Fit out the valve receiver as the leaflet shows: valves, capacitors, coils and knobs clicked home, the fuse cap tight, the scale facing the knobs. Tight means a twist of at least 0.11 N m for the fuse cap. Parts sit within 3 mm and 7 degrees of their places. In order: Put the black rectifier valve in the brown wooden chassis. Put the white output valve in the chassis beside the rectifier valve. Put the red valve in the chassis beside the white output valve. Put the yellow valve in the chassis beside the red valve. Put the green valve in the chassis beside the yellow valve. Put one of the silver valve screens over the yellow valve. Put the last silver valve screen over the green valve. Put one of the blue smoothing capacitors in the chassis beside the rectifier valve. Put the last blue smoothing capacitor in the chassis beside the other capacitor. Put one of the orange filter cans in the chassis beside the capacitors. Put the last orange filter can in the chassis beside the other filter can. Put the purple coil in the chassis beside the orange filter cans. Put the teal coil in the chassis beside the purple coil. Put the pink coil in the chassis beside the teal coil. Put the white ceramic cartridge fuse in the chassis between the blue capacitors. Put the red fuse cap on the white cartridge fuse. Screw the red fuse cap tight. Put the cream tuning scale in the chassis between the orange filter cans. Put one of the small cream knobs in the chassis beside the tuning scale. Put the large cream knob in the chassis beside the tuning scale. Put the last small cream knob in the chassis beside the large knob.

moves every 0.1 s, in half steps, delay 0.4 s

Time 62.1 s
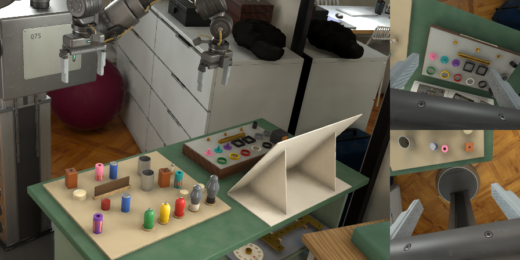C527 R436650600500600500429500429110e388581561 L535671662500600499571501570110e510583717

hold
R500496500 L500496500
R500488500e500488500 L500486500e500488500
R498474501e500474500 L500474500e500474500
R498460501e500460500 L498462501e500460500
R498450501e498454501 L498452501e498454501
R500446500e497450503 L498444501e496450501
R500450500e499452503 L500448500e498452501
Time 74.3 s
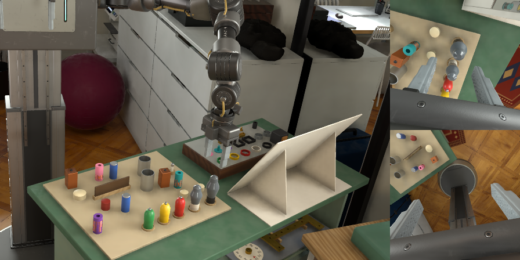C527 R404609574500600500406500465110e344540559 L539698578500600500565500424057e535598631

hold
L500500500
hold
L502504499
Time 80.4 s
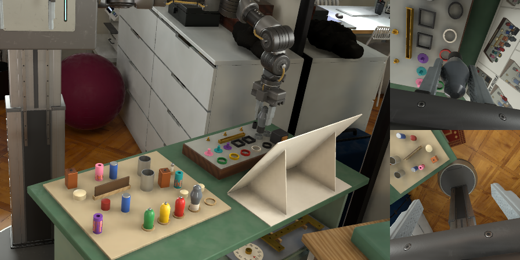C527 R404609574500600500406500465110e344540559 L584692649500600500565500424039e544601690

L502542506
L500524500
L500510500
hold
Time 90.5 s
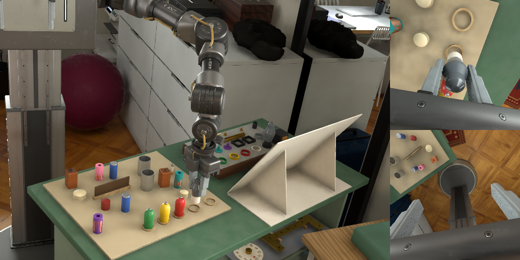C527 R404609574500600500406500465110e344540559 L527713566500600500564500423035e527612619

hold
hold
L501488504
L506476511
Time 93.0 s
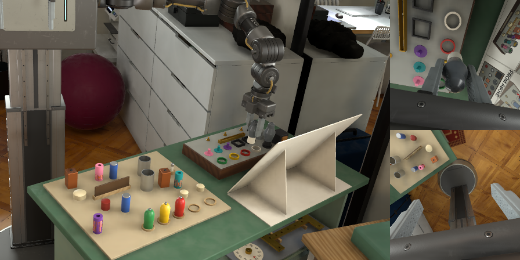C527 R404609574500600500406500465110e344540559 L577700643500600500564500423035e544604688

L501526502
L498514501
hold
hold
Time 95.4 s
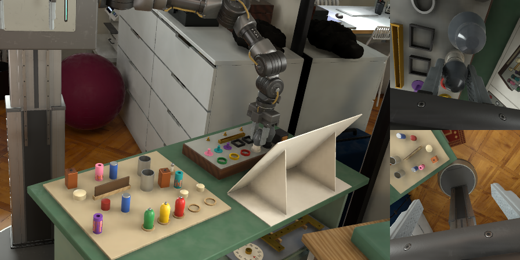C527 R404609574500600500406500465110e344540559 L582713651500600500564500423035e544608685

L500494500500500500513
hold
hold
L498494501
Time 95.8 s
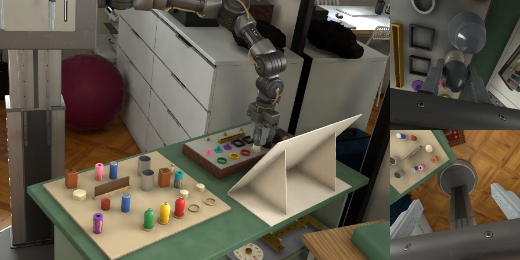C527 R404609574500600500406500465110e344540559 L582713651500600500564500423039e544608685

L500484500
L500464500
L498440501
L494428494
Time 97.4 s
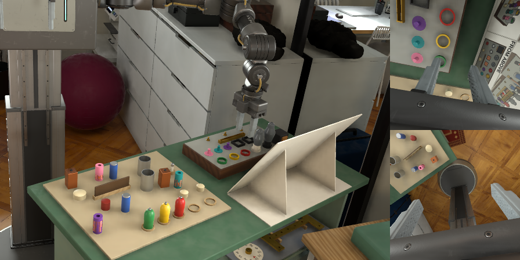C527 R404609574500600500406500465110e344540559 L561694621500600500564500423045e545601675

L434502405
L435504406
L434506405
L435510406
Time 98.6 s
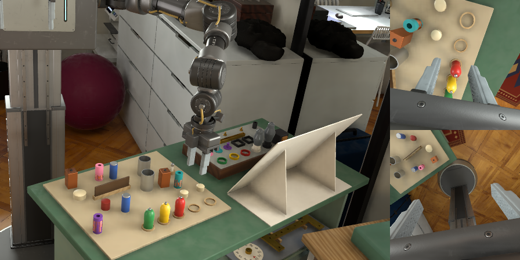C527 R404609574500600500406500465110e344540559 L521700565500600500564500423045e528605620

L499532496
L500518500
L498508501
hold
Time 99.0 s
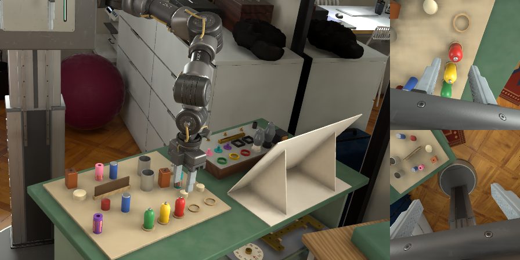C527 R404609574500600500406500465110e344540559 L515709556500600501564500423045e520611611

hold
hold
L502508499
L502520499
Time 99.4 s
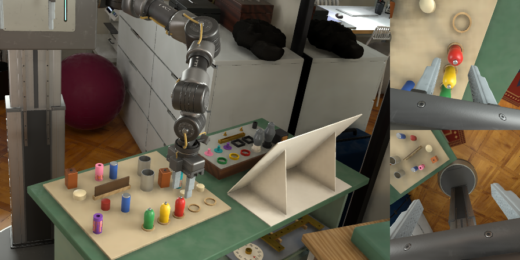C527 R404609574500600500406500465110e344540559 L515711556500600500564500423045e519613610

L501538502
L500550500
L500552500
L500544500
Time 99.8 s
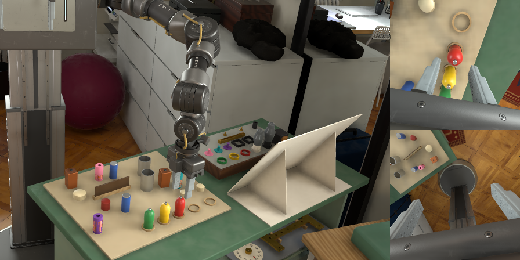C527 R404609574500600500406500465110e344540559 L515713556500600500564500423045e519614610

L500530500
L500518500
L500508500
hold
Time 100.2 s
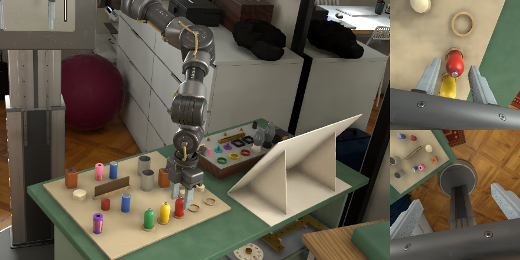C527 R404609574500600500406500465110e344540559 L515723556500600500564500423045e516621608

hold
L500500500500500500460
L500500500500500500460
L500498500500500500460
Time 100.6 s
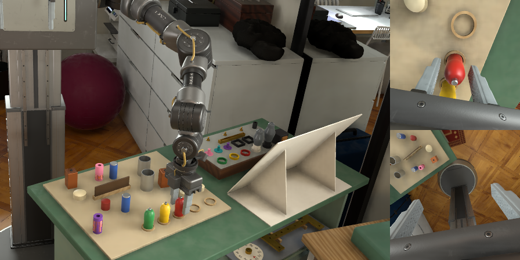C527 R404609574500600500406500465110e344540559 L516725556500600500564500423045e515623608

L498498501500500500464
hold
L500500500
hold
L500494500
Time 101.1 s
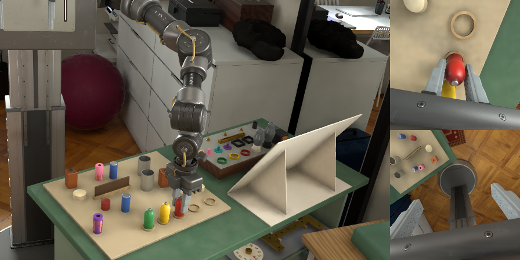C527 R404609574500600500406500465110e344540559 L516725556500600500564500423028e515623608

L498486501
L500472500
L500462500
L500456500e513464506
L498458501
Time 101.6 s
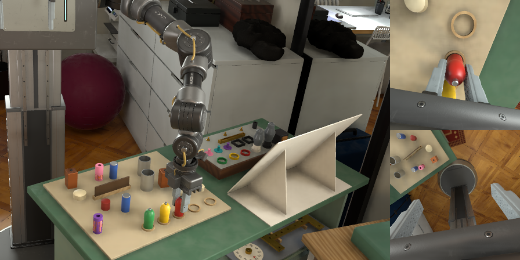C527 R404609574500600500406500465110e344540559 L515724556500600500564500423027e515622608

L500468500
L500482500
L500490500
hold
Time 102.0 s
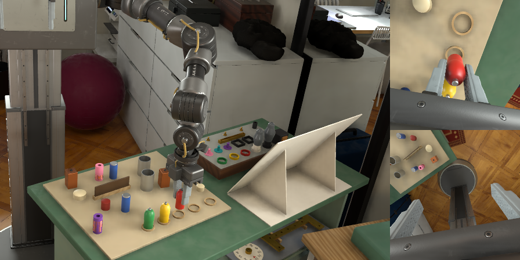C527 R404609574500600500406500465110e344539559 L515716556500600500564500423027e518616609

hold
hold
hold
hold
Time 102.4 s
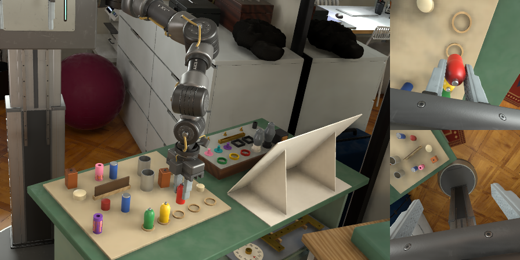C527 R404609574500600500406500465110e344540559 L516713556500600500564500423027e518614610

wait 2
L503490508
L508480516
L524474538
L539472562
L553476583
L559482594
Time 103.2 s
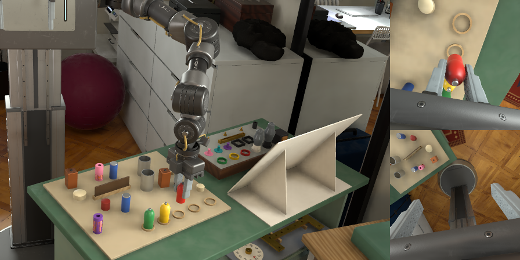C527 R404609574500600500406500465110e344540559 L516712557500600500564500423027e520613611

L563486601
L563488601e549480597
L563492601e542484595
L561494599e534486596
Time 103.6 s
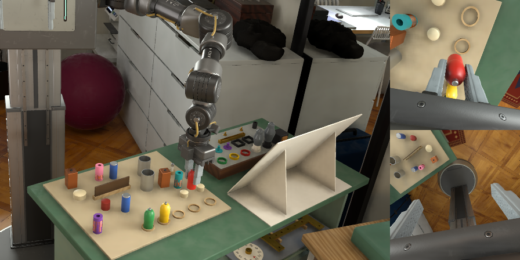C527 R404609574500600500406500465110e344540559 L526707572501600500564500423027e532609626

L561496599
L561496599
L563498601
L563498601
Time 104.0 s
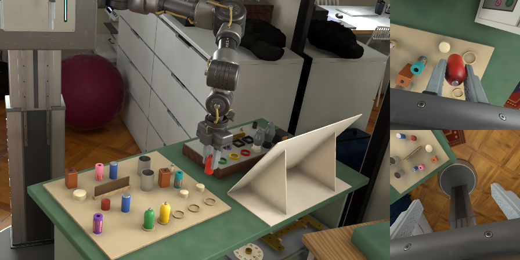C527 R404609574500600500406500465110e344540559 L539705593500600500564500423027e541606646

L563500601
L561500599
L559500596
L559500594
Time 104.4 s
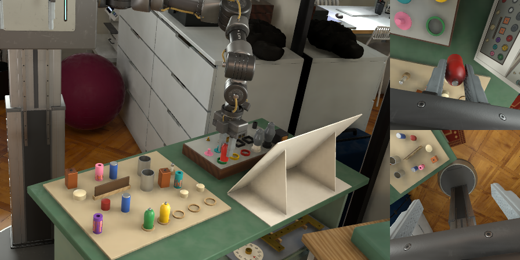C527 R404609574500600500406500465110e344540559 L552705613500600500564500423027e545605666

L553504583
L541510566
L526524542
L514534521
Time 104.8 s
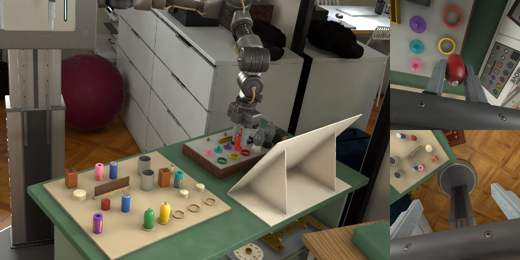C527 R404609574500600500406500465110e344540559 L565705632500600500564500423027e545605682

L504532505
L500524500
hold
L498504501
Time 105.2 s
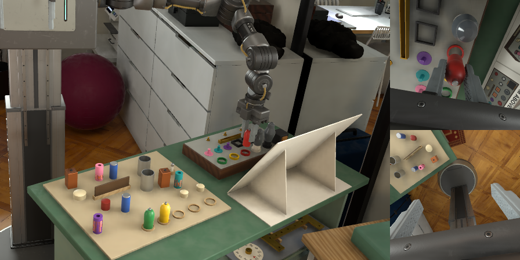C527 R404609574500600500406500465110e344540559 L571709642500600500564500423027e544606686

hold
hold
hold
hold
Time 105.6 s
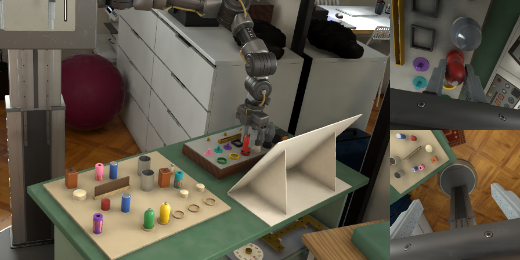C527 R404609574500600500406500465110e344540559 L571713642501600500564500423027e545607685

hold
L502498499
hold
hold
hold
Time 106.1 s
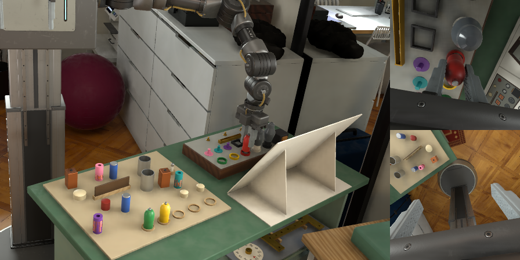C527 R404609574500600500406500465110e344540559 L571713642501600500564500423027e545607685

L499502498
L497506499
L498510501
L500512500
L500512500
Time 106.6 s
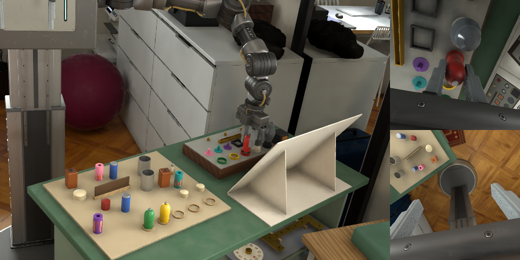C527 R404609574500600500406500465110e344540559 L572713642501600500564500423027e545607685

L500512500
L500516500
L500520500
hold
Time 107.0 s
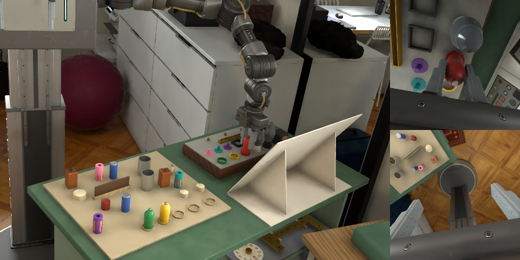C527 R404609574500600500406500465110e344539559 L571715642500600500564500423027e545608684

hold
L501502502
L501496502
L501494502
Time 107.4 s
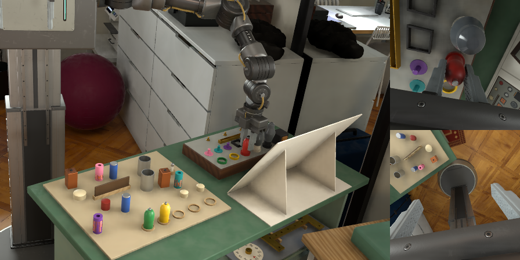C527 R403609574500600500406500465110e344540559 L571716642501600500564499423027e545609683

hold
L500494500500500500500
hold
hold
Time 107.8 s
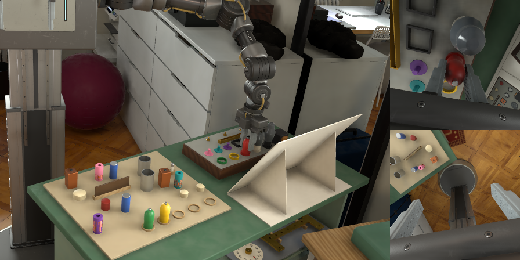C527 R404609574500600500406500465110e344540559 L571716642500600500564500423027e545608684

L500494500500500500514
L500494500500500500512
hold
hold
hold
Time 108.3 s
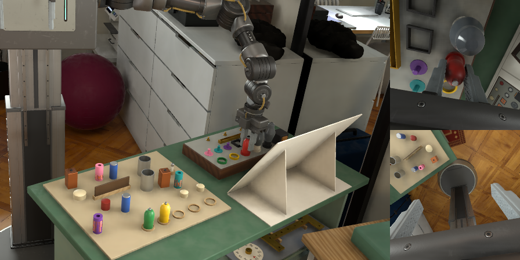C527 R404609574500600500406500465110e344539559 L571716642500600500564500423027e545608683

hold
L500496500
L500484500
L497464499
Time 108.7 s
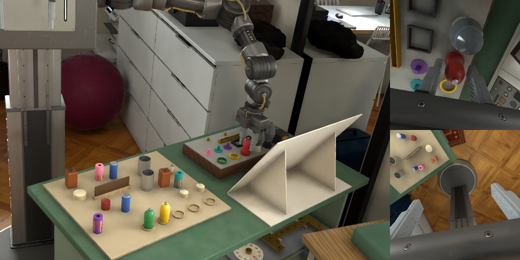C527 R404609574500600500406500465110e344539559 L571715642500600500564500423039e545608683

L494440496
L489432487
L482438474
Re500502500 L469456456500500500505e503482484
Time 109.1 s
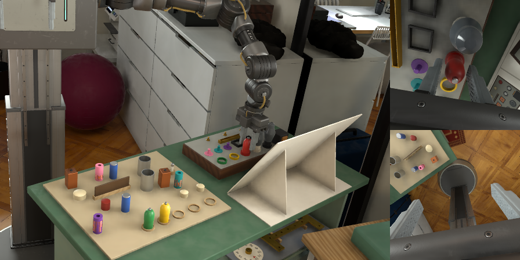C527 R404609574500600500406500465110e344540559 L571713642500600500564500423039e545607685

L458476436
L447490421
L439498413
L438500410
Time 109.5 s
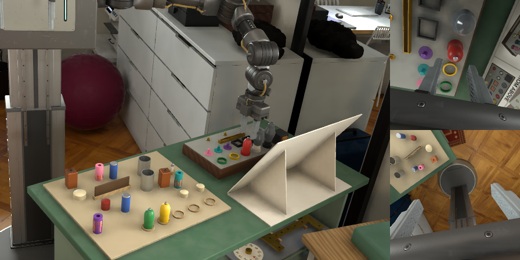C527 R404609574500600500406500465110e344540559 L569701638500600500564499423039e545603687

L437500408
L436500408
L435500406500500500500
L436500408e488498407
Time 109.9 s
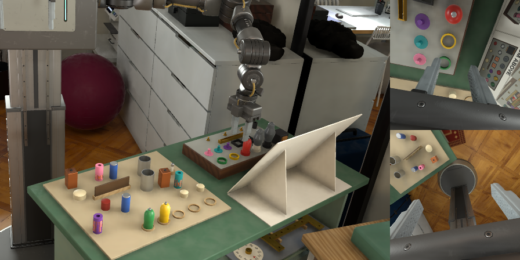C527 R404609574500600500406500465110e344540559 L558698622500600500564500423044e545603674

L435498406e483498404
L435498406e475496407
L436500408
L438500410
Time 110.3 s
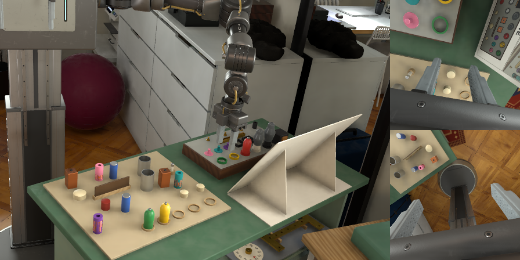C527 R404609574500600500406500465110e344540559 L545699604500600500564500423044e544603656

L437500408
L435500406
L436502408
L436506408
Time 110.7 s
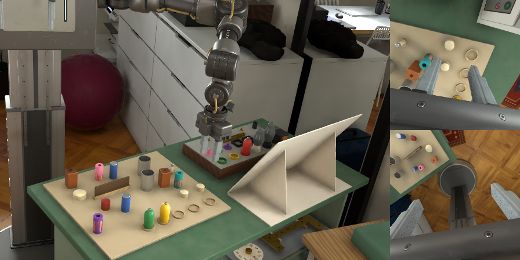C527 R404609574500600500406500465110e344540559 L531699585500600500564500423044e538603637

L437510408
L440518415
L449526427
L463534445
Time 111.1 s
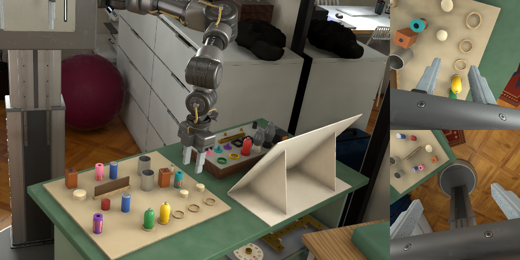C527 R404609574500600500406500465110e344540559 L518699566500600500564500423044e527605619

L478542468
L492540488
L499530496e488514491
L502518499
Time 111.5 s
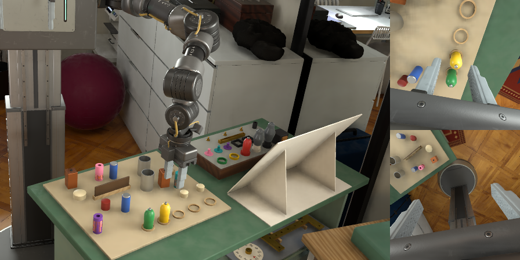C527 R404609574500600500406500465110e344540559 L507703550500600500564500423044e513610604

hold
hold
hold
hold
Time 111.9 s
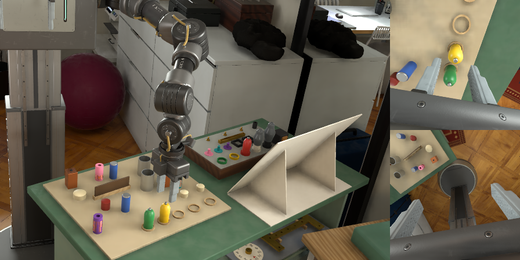C527 R404609574500600500406500465110e344540559 L505711547500600500564500423044e510614602

L500508500
L500520500
L500538500
L500550500
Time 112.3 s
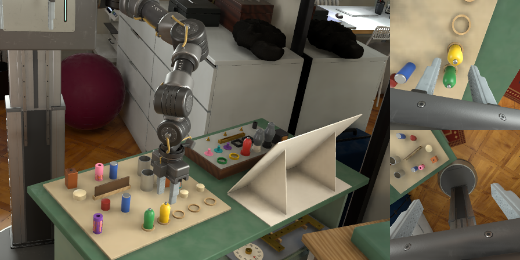C527 R404609574500600500406500465110e344540559 L505711547500600500564500423044e510614602

L500552500
L501544502
L500530500
L501518502
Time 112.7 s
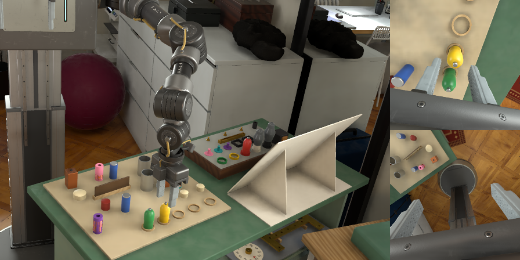C527 R404609574500600500406500465110e344540559 L505716547500600500564500423044e508619601

L500508500
hold
hold
L500500500500500500460
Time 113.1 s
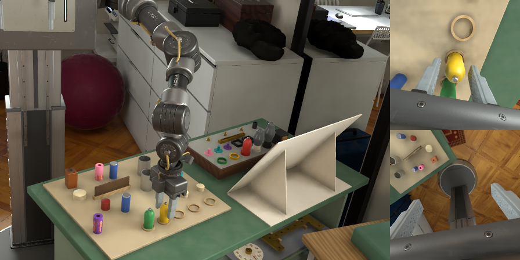C527 R404609574500600500406500465110e344540559 L505724547500600500564500423044e505623600

L500498500500500500460
L500498500500500500460
L500500500500500500466
L500500500
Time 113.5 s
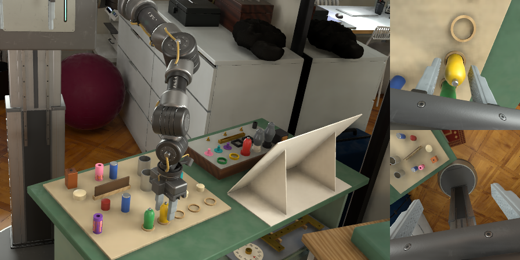C527 R404609574500600500406500465110e344540559 L505725547500600500564500423044e505624600

hold
hold
L500494500
L500486500
L500472500
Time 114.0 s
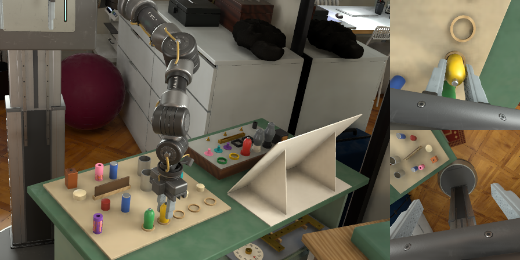C527 R404609574500600500406500465110e344540559 L505725547500600500564500423027e505624600

L498462501
L500456500
L500460500
L500468500
L498480501
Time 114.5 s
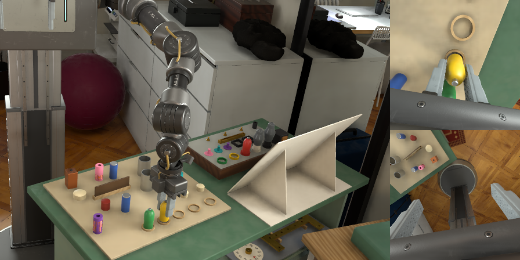C527 R404609574500600500406500465110e344540559 L505721547500600500564500423027e507620601

L500490500
hold
hold
hold
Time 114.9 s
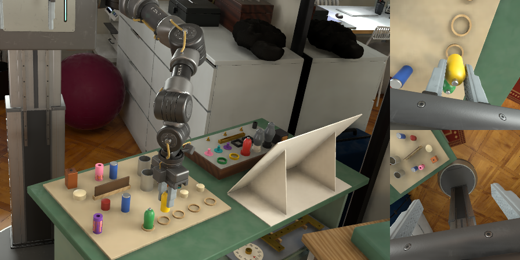C527 R404609574500600500406500465110e344540559 L505714547500600500564500423027e509616602

hold
hold
L499500503
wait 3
L504490505
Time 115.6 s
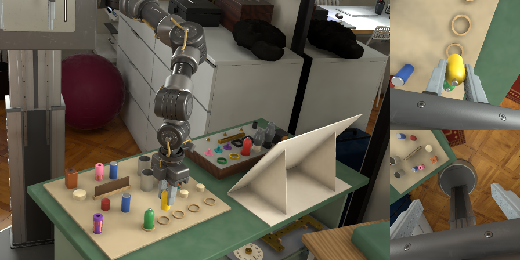C527 R404609574500600500406500465110e344540559 L505713547500600500564500423027e509616602

L510480516
L524472538e544472535
L537472563e563468558
L551476584
L559482596
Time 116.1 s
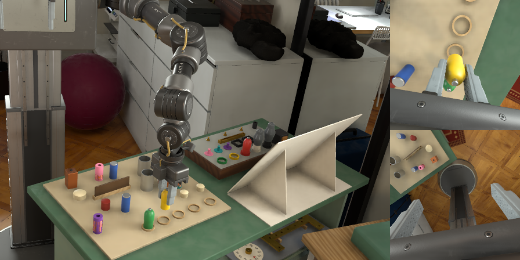C527 R404609574500600500406500465110e344540559 L505712548500600500564500423027e512615603

L563486601
L563488599
L563492599
L563494601
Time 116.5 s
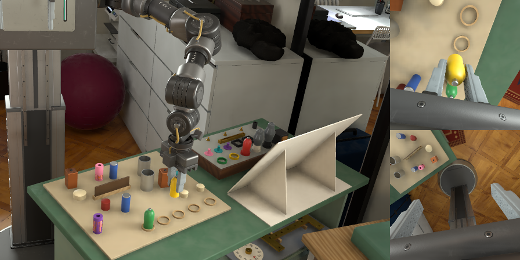C527 R404609574500600500406500465110e344540559 L514707561500600500564500423027e526609617

L561496599e540486594
L561498599
L561498599
L563498601
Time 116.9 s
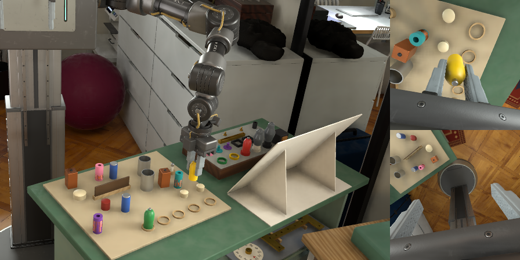C527 R404609574500600500406500465110e344540559 L527705581500600500564500423027e538607637

L563498599
L563500599
L560500597
L559500596
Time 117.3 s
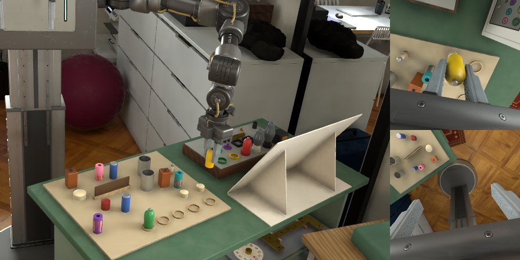C527 R404609574500600500406500465110e344540559 L540705601500600500564500423027e544605657

L551504584
L541512566
L525524540
L514534521
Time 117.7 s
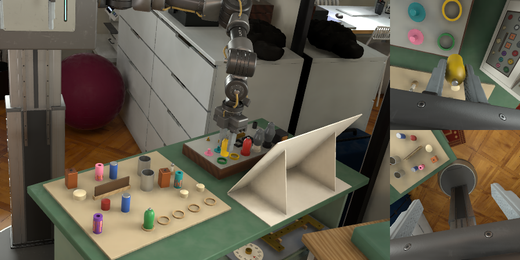C527 R404609574500600500406500465110e344540559 L553705621500600500564500423027e545605676

L504532505
L500524500
L500512500
L500504500
